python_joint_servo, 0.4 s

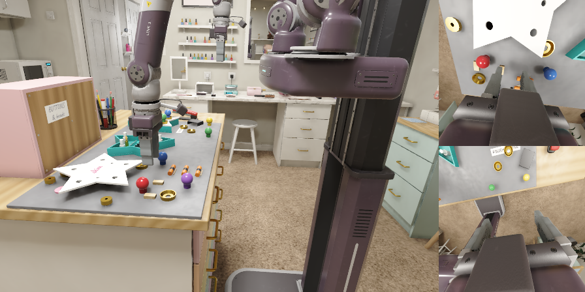R joints 42 7 16 120 0 37 -42, 286 -392 326, 0 0 -100, 0 -100 0, 94. L joints -12 48 33 83 2 16 10, 444 107 77, 0 -1 -100, 0 -100 1, 41. Torso joints 870. Base. Camera 226 734 348, 5 -94 -35, -100 -6 2
right.servo_j([0.734, 0.116, 0.276, 2.099, 0.000, 0.652, -0.734])
right.gripper.move(0.094)
left.servo_j([-0.205, 0.838, 0.570, 1.448, 0.030, 0.280, 0.176])
left.gripper.move(0.041)
torso.move(0.870)
base.move(0.000, 0.000, 0.000)

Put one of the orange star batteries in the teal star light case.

left.servo_j([-0.038, 0.829, 0.587, 1.466, 0.008, 0.257, 0.030])
